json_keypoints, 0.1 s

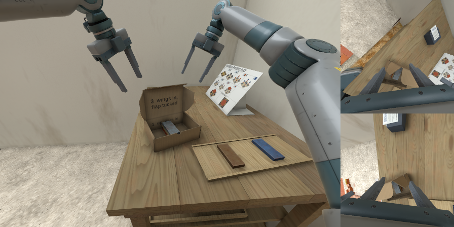R 738 -206 266, 9 38 -92, -27 -88 -39, 86. L 656 73 266, 29 -27 -92, 71 -58 39, 86. Base. Head -8 28. Camera 145 -13 389, 87 -12 -48, -14 -99 0
{"right": {"points": [727.6, -252.4, 376.7, 753.0, -159.8, 287.2, 723.9, -253.1, 245.5]}, "left": {"points": [621.3, 106.2, 376.6, 693.0, 42.6, 287.1, 618.0, 104.2, 245.5]}, "base": [0.0, 0.0, 0.000], "head": [-0.141, 0.496]}

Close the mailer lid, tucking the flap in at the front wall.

{"right": {"points": [729.4, -245.8, 360.3, 754.9, -153.2, 270.9, 725.9, -246.4, 229.2]}, "left": {"points": [627.2, 101.0, 359.6, 698.8, 37.4, 270.1, 623.8, 99.1, 228.6]}}
